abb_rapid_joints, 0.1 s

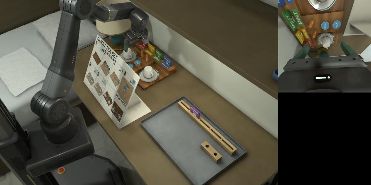R joints -31 47 67 23 61 -81, 571 328 159, -8 35 -93, -98 -21 0, 110. Torso joints 451. Base. Camera 187 -904 1126, 20 66 -72, 92 -38 -10
MoveAbsJ [-31.3,47.0,66.6,22.6,61.3,-80.7], vmax, fine, tool0;
g_MoveTo 109.7;
Set_torso [451.3];
Set_base [0.0,0.0,0.0];

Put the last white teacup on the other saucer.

MoveAbsJ [-26.8,46.5,67.4,20.1,63.0,-83.7], vmax, fine, tool0;
Set_base [-0.1,0.1,0.0];
